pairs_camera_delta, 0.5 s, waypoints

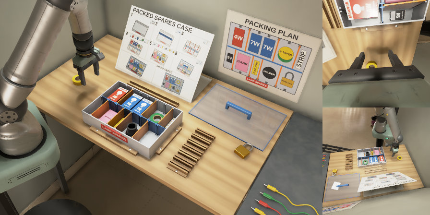R -296 -126 1432, -1 72 70, -57 57 -60, 70. Base. Camera 1016, 1 -72 -70

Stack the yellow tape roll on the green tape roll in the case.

position x=-75 y=-42 z=+86 rotation rx=+0.2 ry=-0.1 rz=+0.2 grip=+4
